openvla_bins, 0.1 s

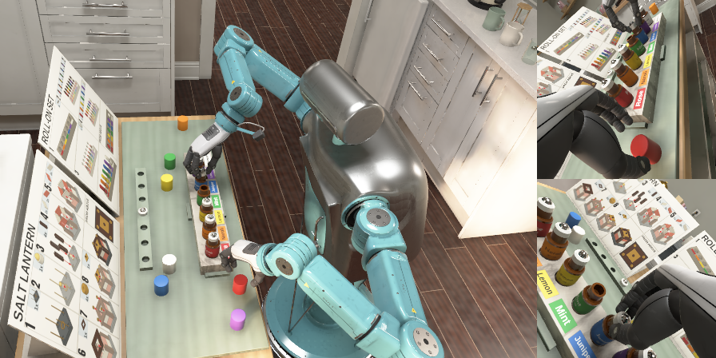R -175 -20 1285, -20 74 64, -82 24 -53, 15, tips 15 30 124, 21 60 125, 4 62 125. L -59 216 1114, -19 68 71, 78 54 -32, 50, tips 16 -14 124, 22 -79 125, 4 -79 126. Base. Camera 996, 13 -72 -68

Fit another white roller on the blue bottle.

129 124 125 128 128 128 1 128 128 128 128 127 127 128 128 128 128 128 128 128 128 128 132 128 128 128 128 128 128 128 128 128 128 128 128
